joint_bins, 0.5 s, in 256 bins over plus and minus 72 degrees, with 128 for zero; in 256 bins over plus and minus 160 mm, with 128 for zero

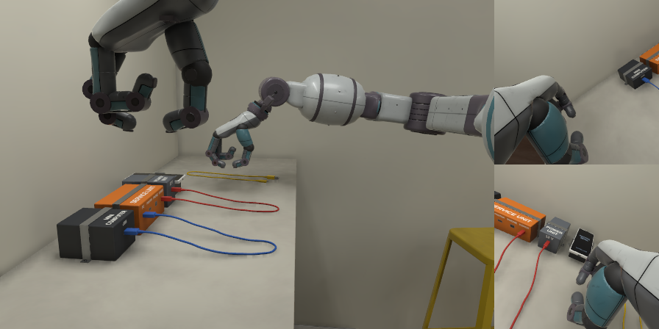R joints -21 81 64 99 85 -60 18, 632 -685 74, 4 17 -99, 97 -22 0, 6, tips 24 39 133, 26 78 135, 9 54 93. L joints 152 36 -94 109 82 -76 63, 724 6 275, 0 0 -100, -97 22 0, 16, tips 24 -32 133, 25 -84 135, 9 -54 93. Torso joints 318. Base. Camera 642 444 337, -5 -97 -22, -100 5 0

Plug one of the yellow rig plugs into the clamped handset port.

134 134 120 92 179 106 34 14 128 128 128 128 128 128 128 128 128 128 128 128 128 128 128 128 36 128 128 128 128 128 128 128 128 128 128 128 128 128
